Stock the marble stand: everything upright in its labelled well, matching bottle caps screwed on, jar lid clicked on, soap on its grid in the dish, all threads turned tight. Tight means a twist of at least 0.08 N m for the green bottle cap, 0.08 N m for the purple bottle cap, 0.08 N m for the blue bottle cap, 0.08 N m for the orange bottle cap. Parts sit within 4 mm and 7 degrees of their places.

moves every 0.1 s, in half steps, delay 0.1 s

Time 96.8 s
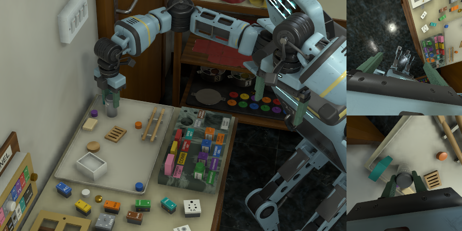C540 R458799622501600501573500432041e516737671 L571705504499600500433499574110e628689466

R531464491500486500500
R563458482500472500500
R592460476500458500500
R612468472500448498500
R622476469500446498500e523494532
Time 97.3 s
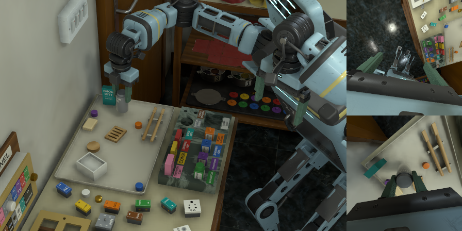C540 R471790618500600501586500448041e520735678 L571705504499600501433499574110e628689466

R623480467500444498500e518490522
R623480467500442498500
R623482467502444498500
R620488467500446498500
R612498470500450498500
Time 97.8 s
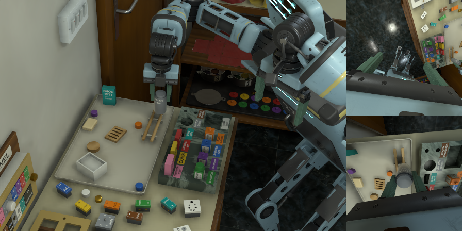C540 R504784610500600501600500499041e524733683 L572705504499600501433499574110e628689466

R586510478500460498500
R553522485500476498500
R525522492500490498500
R508512497500496498500
hold
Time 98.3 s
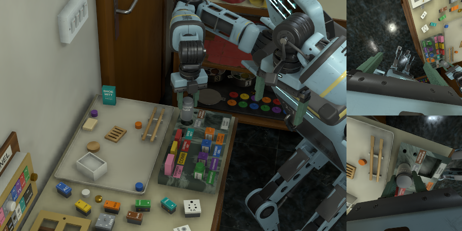C540 R524787605500600501596500529041e523733681 L571705504499600500433499574110e628689466

hold
hold
hold
R500506500
R500514498e500496502
R500520498
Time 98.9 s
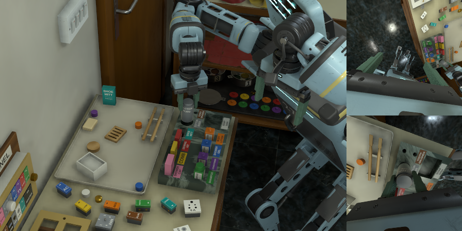C540 R524788604501600501596499530041e522734681 L571705504499600500433499574110e628689466

R500520500
R500528500
R500534500
R500532500
R500522500
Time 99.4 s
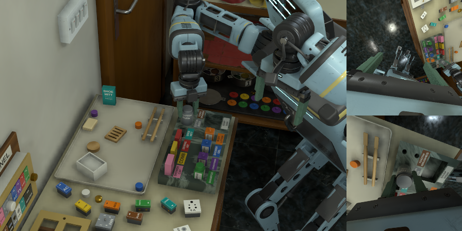C540 R524796604501600501596499530041e522735681 L571705504499600500433499574110e628689466

R500512500
hold
hold
R502502500500500500511
hold
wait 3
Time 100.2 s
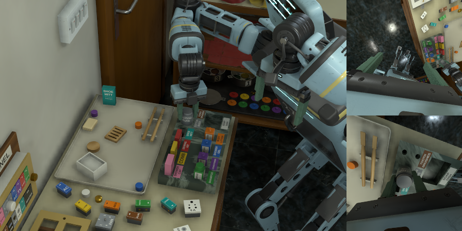C540 R524798604500600501596499530041e522736681 L572705504499600500433499574110e628689466

hold
hold
hold
R500496500
R500482500
R498464500
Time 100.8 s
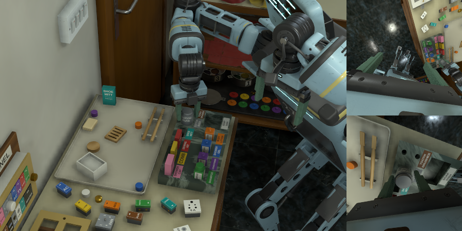C540 R524798604500600501596499530052e522736681 L571705504499600500433499574110e628689466

R494440503500498500500
R489422507500494500500
R467434517502484502500e511478509
R442458529506474501500
R417482540508462503500
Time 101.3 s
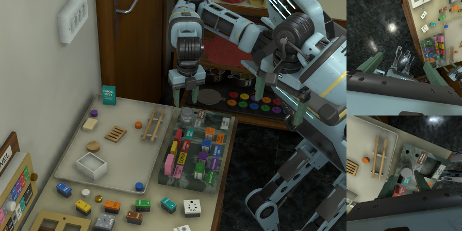C540 R520782606500600502593500535052e524732682 L572705504499600500433499574110e628688466

R398500549511452505500
R388506554511448507500
R384506555509444509500
R382506555509444511500e507504509
R382506555509444511500e502498502
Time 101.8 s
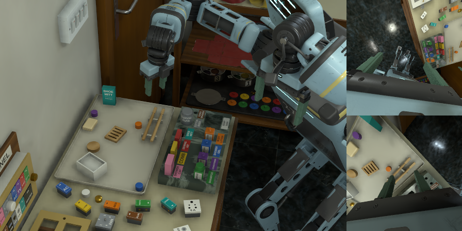C540 R493781619494599508569499572052e526735686 L571705504499600501433499574110e628688466

R380506553507444511500
R382508553505446514500
R396516548505452514500
R411522538503458512500
R442530523503474508500
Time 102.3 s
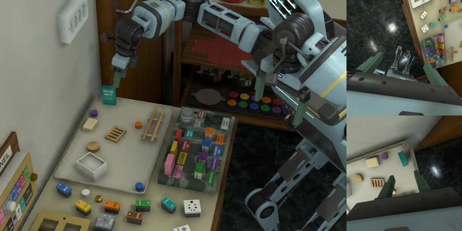C540 R462783633481598507526499597052e526736686 L571705504499600500433499574110e628688466

R473532510502488504500
R490520501
hold
hold
hold
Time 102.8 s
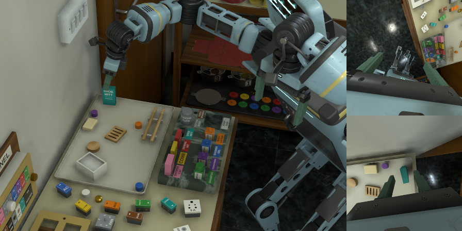C540 R454789637477597505513498599052e525737685 L572705504499600500433499574110e628688466

hold
R500510500498500502479
R500518498498498502500
R500528498
R500532498
R500528500
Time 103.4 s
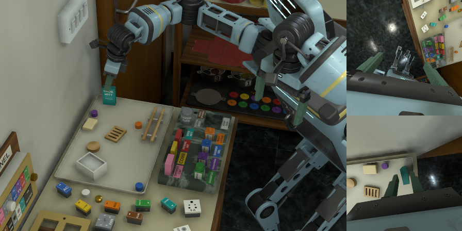C540 R454792636476597504512499599031e525738685 L572705504499600500433499574110e628688466

R500520500
R500510500
hold
hold
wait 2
R500500500500500500484
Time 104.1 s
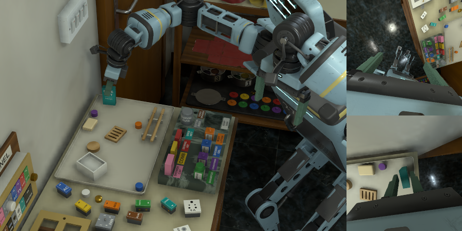C540 R454797636476597504512499599031e525739685 L571705504499600500433499574110e628688466

hold
hold
hold
R500492500
R500476500500500500497
R508458495500496500500
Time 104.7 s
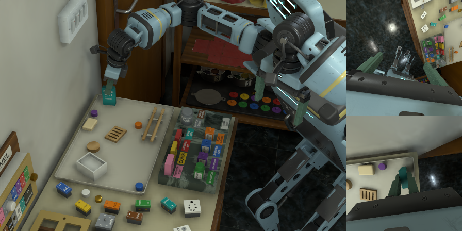C540 R454796636476597504512499599018e525739685 L571705504499600500433499574110e628688466

R519440486500488500500e509480505
R543440468500472500500
R573454445500452500500
R592472431500438500500
R602478425500432500500
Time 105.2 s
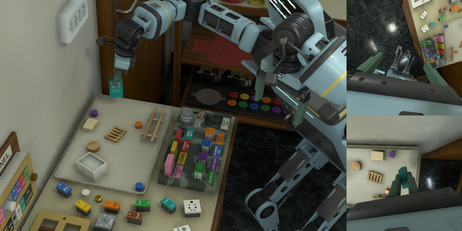C540 R464783629476597499491499600017e528736688 L572705504499600501433499574110e628688466

R605482422500430500500
R609482420500428498500
R609482422500430498500e493484489
R611482422500430498500e486480481
R607484422500430498500e480478474
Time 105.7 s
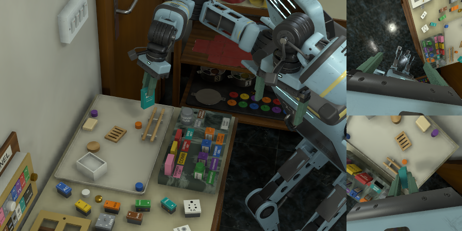C540 R492777608482597484432499573017e529735689 L571705504499600500433499574110e628688466

R602488427500432498500
R587504438500444500500
R562534456500462500500
R536550475500478498500
R515548491500490498500
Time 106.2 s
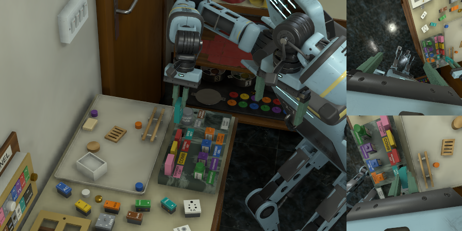C540 R517778591492597478404499527017e522731681 L572705504499600501433499574110e628688466

R504534498
hold
R500502500
hold
hold
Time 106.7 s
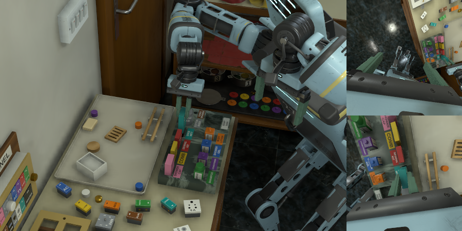C540 R519785590494597477403499522017e521734680 L572705504499600500433499574110e628688466

hold
R498508498
R498516498500500498500
R500520500
R500520500
R500528500
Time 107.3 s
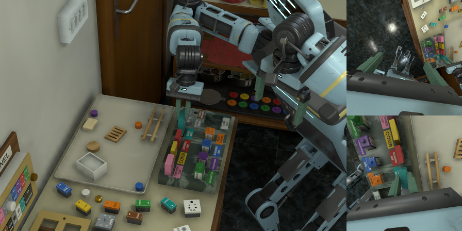C540 R519789590495597477403500522017e521735680 L571705504499600501433499574110e628688466

R500534500e500504504
R500530500
R500522500
hold
R500504500
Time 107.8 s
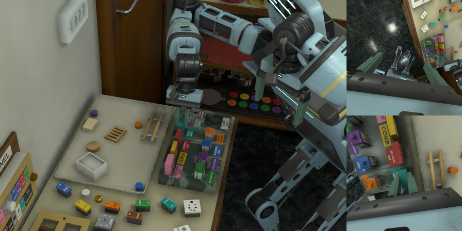C540 R519796590495597477403500522018e521737680 L572705504499600501433499574110e628689466

hold
hold
R500500500500498500519
hold
hold
hold
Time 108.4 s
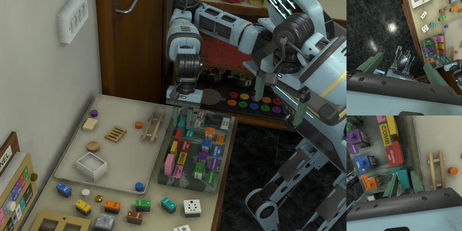C540 R519796590495597477402500522036e521737680 L571705504499600500433499574110e628689466

R500492500
R500476500
R492462503
R483452508
R465462513500504500500
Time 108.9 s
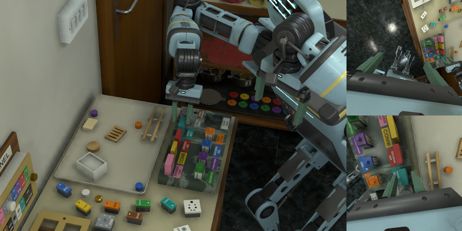C540 R518790590495597477402500522036e521736680 L572705504499600501433499574110e628689466

R447490519500508500500
R434512524504526498500
R424526531510556495500
R424528531513576493500e488498483
R434526528513582491500e486492479
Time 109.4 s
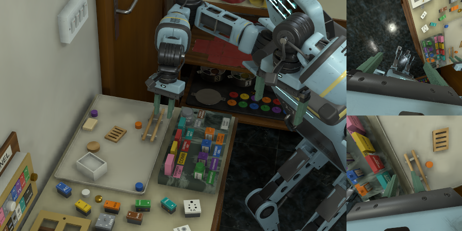C540 R501790597492598484413501550036e523736682 L571705504499600500433499574110e628689466

R442524525513584489500e484494475
R446526525511584487500e484500475
R452530522507580487500e486502477
R458534520505572488500
R467536515503556492500
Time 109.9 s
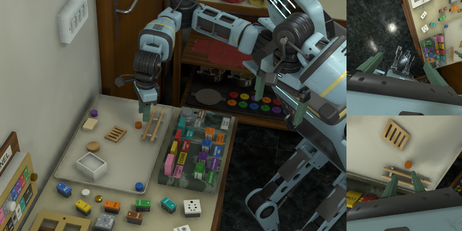C540 R486798603497600499474500597036e518735675 L571705504499600500433499574110e628688466

R481534508502532496500
R492524503500514498500
R498510500
R500502500500500500500
hold
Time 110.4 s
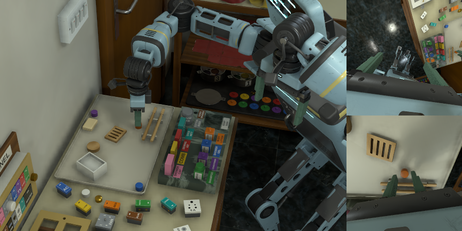C540 R482804605501600501496499600036e517738673 L572705504499600500433499574110e628688466

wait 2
R500512500
R502524500
R502528502
R500524500
R500514500
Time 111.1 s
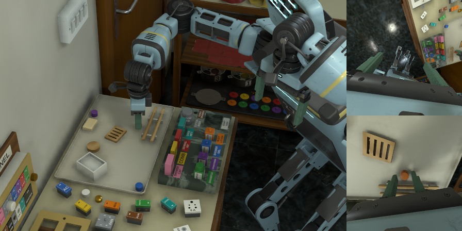C540 R482808605501600501496499600036e517739673 L571705504499600501433499574110e628688466

hold
hold
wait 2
R500500500500500500482
hold
hold
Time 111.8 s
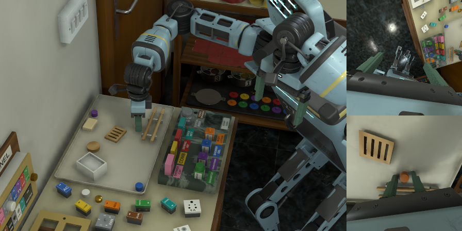C540 R482810605501600501496499600031e516740672 L571705504499600500433499574110e628688466

hold
R500490500
R502472500500498500494
R514448495500490500500
R533424489500476500500e506472503
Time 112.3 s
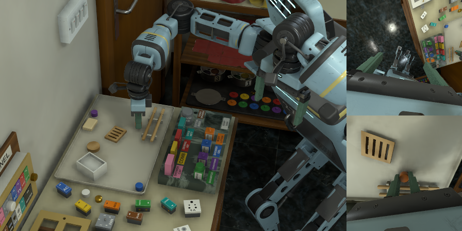C540 R483807605501600501495499600023e517739673 L571705504499600501433499574110e628688466

R558420481502456500500e507470505
R589430468500432500500e504476502
R611452462500416498500e499482492
R619468459500410498500e495480484
R623480459502406500500e487482471
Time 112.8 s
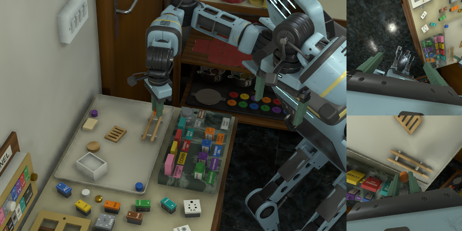C540 R501789599500600501448499585023e518733674 L572705504499600500433499574110e628688466

R625484457500406500500e482482459
R621492457500410498500e479478448
R611502460500416498500
R588512470500432498500
R553522481500460498500
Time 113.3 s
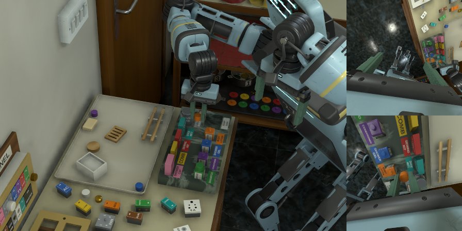C540 R534785588499600501401499516023e513727661 L572705504499600500433499574110e628688466

R523522492500482498500
R508512497
hold
R500500498500500500500
hold
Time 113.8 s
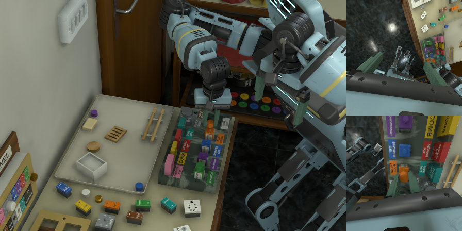C540 R541789585500600501400500496023e511728656 L571705504499600500433499574110e628688466

R500500500
hold
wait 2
R500506500
R502512502
R502516502
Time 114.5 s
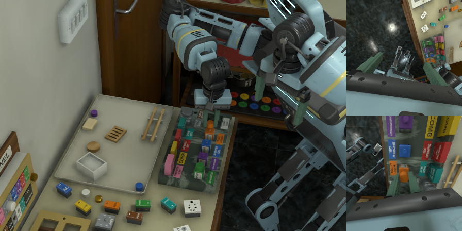C540 R541790585500600501400500496023e511728655 L572705504499600501433499574110e628688466

R500516500
R500516500
R500514500500508500500
R500508500500544500500e500496500
R500508500502584500500e500490496
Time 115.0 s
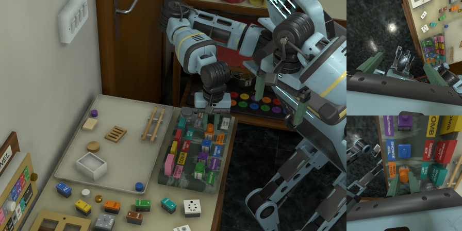C540 R541793585500600501400500503023e510731655 L572705504499600500433499574110e628688466

R500508500502602500500e499494494
R500508500500604500500e500498498
R500508502500606500500e500496502
R500508502500606498500e500500504
R500508500500606498500e500498502
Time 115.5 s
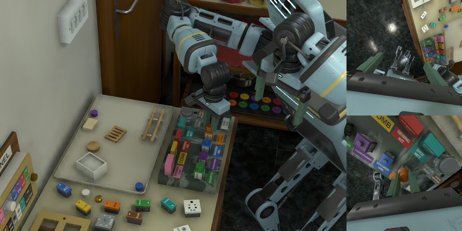C540 R541793585500600501444499583023e511728655 L572705504499600500433499574110e628688466

R500508500500606500500e500498498
R500508500500606500500e500500498
R500508500500606500500e500498498
R500508500500606500500e500494500
R500506500500606500500e500496500
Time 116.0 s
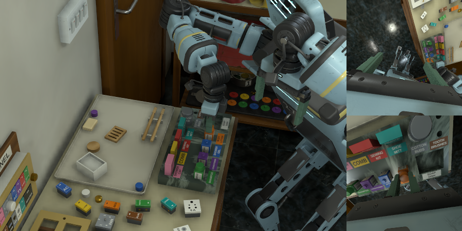C540 R541793585500600501539499592023e511727655 L572705504499600500433499574110e628688466

R500506502500606500500
R500508502500606500500e500496502
R500506500500606498500e502492500
R502506500500606498500
R502506502500606500500
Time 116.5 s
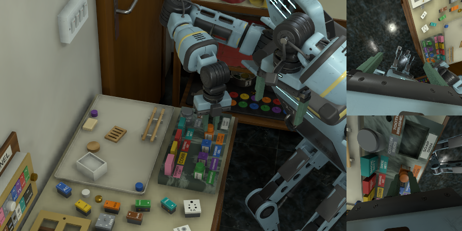C540 R541793585500600501598500518023e511725655 L572705504499600500433499574110e628688466

R502506502500604500500e502496496
R500506500500606498500
R500506500500606498500e502494498
R502506502500608498500
R502506500500606500500
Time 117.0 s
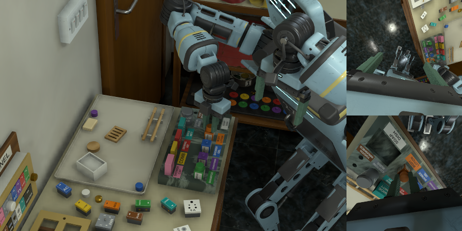C540 R541794585500600501569501427023e512723655 L572705504499600500433499574110e628688466

R502506500502604500500e499490494
R500506500500606498500
R500506500500606498500
R502506502500606500500e502492496
R502506500500606500500
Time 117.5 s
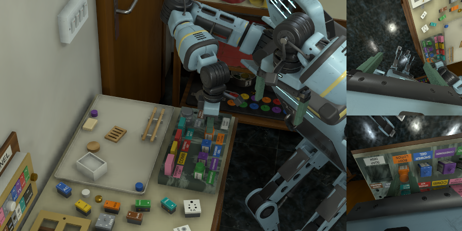C540 R541794585500600501477501403023e512722654 L572705504499600500433499574110e628688466

R500506500500598498500
R500506500500562498500e502496498
hold
hold
hold
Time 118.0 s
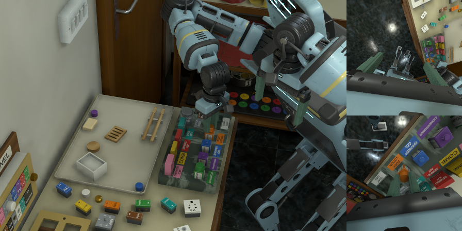C540 R541794585500600501428500431023e513720654 L572705504499600500433499574110e628689466

R500506500500502500510
hold
hold
hold
R502500502500492500500
R500500502500454500500
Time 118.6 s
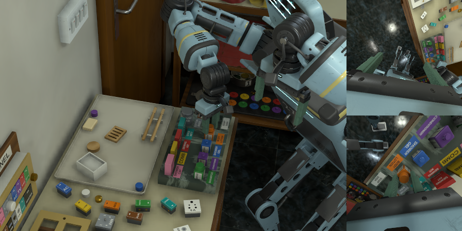C540 R541795585500600501427501431033e513720654 L571705504499600500433499574110e628688466

R500498500500414500500
R500498498500396500500e498504500
R500498500500392500500
R500498500500392500500
R500500500500392500500e498506502
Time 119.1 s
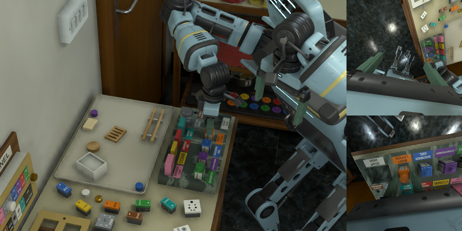C540 R542794585500600501494501400033e512722654 L572705504499600500433499574110e628688466

R498500500500392500500
R500500500500392500500
R500500500500392500500e498504502
R500500500500392500500
R500500500500392500500
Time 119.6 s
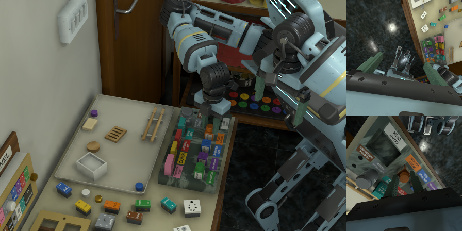C540 R542794585501600501582500443033e512724654 L571705504499600501433499574110e628688466

R500500500500392500500e498508500
R500500500500392500500
R500500500500392500500e500502498
R500500500500392500500
R500500500500394500500
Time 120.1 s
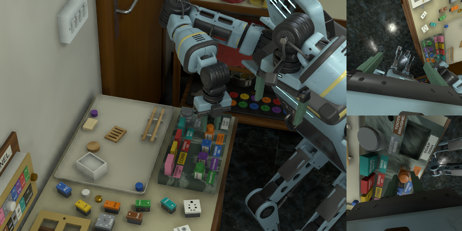C540 R542794585500600502591499542033e511726654 L571705504499600500433499574110e628688466

R500500500500394500500e498508502
R500500500500392498500
R500500500500392498500e500502502
R500500500500400500500
R500500500500436500500
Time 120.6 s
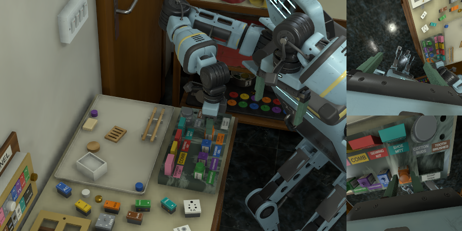C540 R542794585501600501512498599033e511728655 L572705504499600500433499574110e628688466

R500500500500478500500
hold
hold
R500500500500500500486
hold
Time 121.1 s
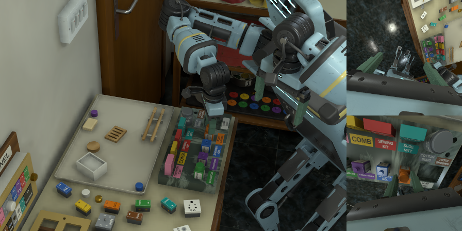C540 R542794585500600501484499599033e511728655 L571705504499600500433499574110e628688466

hold
hold
R500502500500526500500
R500502500500568500493e502494498
R500502500500598500504
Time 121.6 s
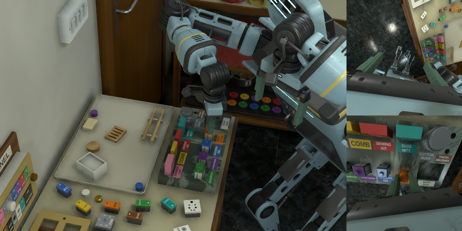C540 R542794585500600501498499600023e511728655 L572705504499600501433499574110e628688466

R500502500500608500500e502494498
R500502500500608500500
R500502500500608500500e502492498
R500502500500608500500
R500502500500608500500
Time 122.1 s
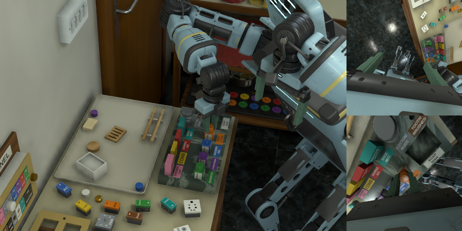C540 R542794585500600502584499554023e511726654 L572705504499600500433499574110e628688466

R500502500500608500500e502492500
R500502500500608500500
R500502500500608500500
R500502500500608500500e502492500
R500502500500610500500
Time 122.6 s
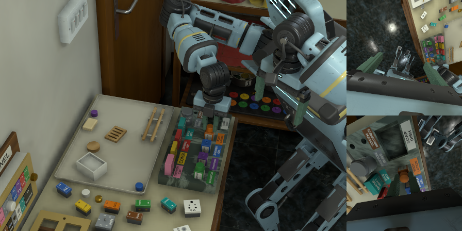C540 R542794585501600501590500456023e511725655 L572705504499600501433499574110e628688466

R500502500500608500500
R500502500502608500500e501490494
R500502500502608500500
R500502500500606500500
R500502500500606500500e502492500
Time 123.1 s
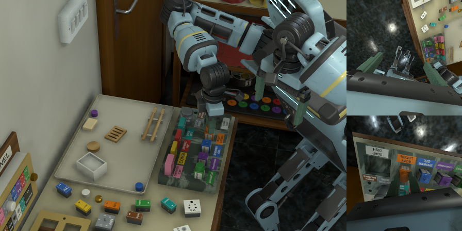C540 R542794585500600501508501400023e512723654 L572705504499600500433499574110e628688466

R500502500500608500500
R500502500500608500500e504488496
R500502500500582500500
R500502500500540500500
hold
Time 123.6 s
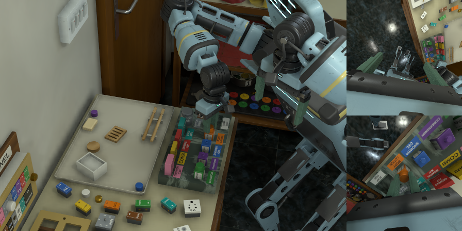C540 R542794585500600501429501430023e513720654 L572705504499600500433499574110e628688466

hold
R500502500500500500510
R500502500500500500509
hold
hold
